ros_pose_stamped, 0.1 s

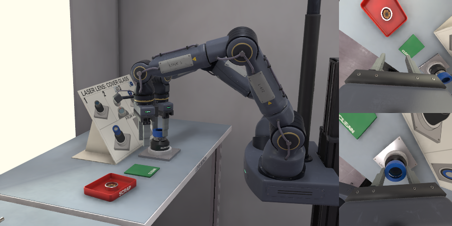R 510 2 94, 0 0 -100, 69 -72 0, 56. L 524 267 145, 0 0 -100, 39 -92 0, 58. Base. Camera 289 1562 569, 11 -96 -25, -99 -12 1
right_pose: {position: {x: 0.5104, y: 0.0023, z: 0.0939}, orientation: {x: -0.928, y: -0.374, z: -0.001, w: 0.002}}
right_gripper: {position: 0.0564}
left_pose: {position: {x: 0.5245, y: 0.2671, z: 0.1448}, orientation: {x: -0.980, y: -0.198, z: 0.002, w: 0.001}}
left_gripper: {position: 0.0575}
base: {forward: 0.0000, left: 0.0000, turn_left: 0.000}

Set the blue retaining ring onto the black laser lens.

right_pose: {position: {x: 0.5106, y: 0.0022, z: 0.0944}, orientation: {x: -0.928, y: -0.373, z: -0.001, w: 0.001}}
right_gripper: {position: 0.0464}
left_pose: {position: {x: 0.5241, y: 0.2658, z: 0.1439}, orientation: {x: -0.980, y: -0.198, z: 0.002, w: 0.002}}
